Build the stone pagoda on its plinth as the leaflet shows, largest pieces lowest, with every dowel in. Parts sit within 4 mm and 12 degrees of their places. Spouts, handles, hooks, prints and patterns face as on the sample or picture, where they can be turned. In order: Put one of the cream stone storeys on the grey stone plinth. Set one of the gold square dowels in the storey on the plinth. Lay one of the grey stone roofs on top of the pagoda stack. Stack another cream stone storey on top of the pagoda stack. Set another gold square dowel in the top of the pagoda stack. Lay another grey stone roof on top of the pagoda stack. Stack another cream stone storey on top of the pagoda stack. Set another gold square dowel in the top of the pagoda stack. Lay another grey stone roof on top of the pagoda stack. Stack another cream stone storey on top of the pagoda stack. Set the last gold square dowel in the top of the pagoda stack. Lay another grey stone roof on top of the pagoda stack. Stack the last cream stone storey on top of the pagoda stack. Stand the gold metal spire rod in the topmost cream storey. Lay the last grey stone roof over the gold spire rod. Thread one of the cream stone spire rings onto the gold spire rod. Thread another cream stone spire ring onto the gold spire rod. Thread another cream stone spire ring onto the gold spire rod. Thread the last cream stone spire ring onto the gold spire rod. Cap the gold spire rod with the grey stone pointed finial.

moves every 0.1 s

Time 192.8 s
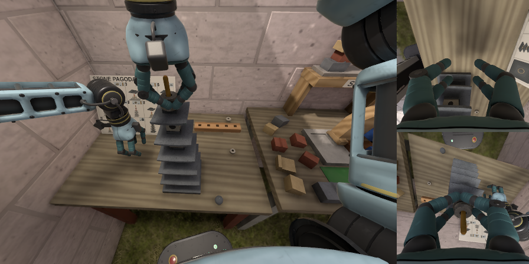C547 R487539308498600506402500479000t519489627i519504624m481525631r481476631e561504296 L443601324500600499504501600040t518528631i519472631m481472631r481528631e401522266

Rt500481504i500525507m500504500r500495500
Rt500482504i500525506m500507501r500493501
Rm500508501r500492501
R501500499m500506500
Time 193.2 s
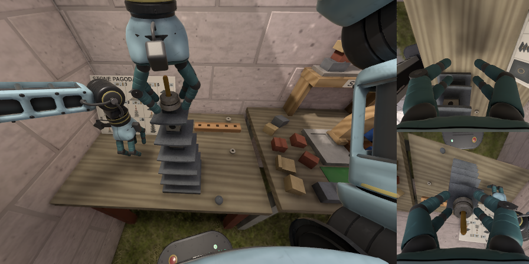C547 R487539308498600506402500479043t518469631i519528631m481530631r481470631e561504296 L443601324500600499504501600040t518528631i519472631m481472631r481528631e401522266

Rt500499500m500502500r500498500
hold
R501495499
R501489499
